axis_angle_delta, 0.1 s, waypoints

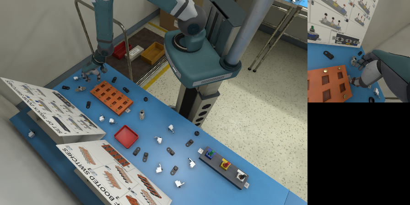R 527 -128 86, -2 1 -100, 95 -30 -2, 35, tips 15 22 125, 24 72 126, 6 72 126. Base. Camera 415 581 870, -18 -50 -85, -95 30 2

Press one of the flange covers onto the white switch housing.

position: 1.9 -13.0 -2.1; rotation: -0.07 -0.08 -0.99 12.1; gripper: 3.6; thumb: 0.0 0.0 0.0; index: 0.0 0.0 0.0; middle: 0.0 0.0 0.0
base: 0.0 0.0 0.0
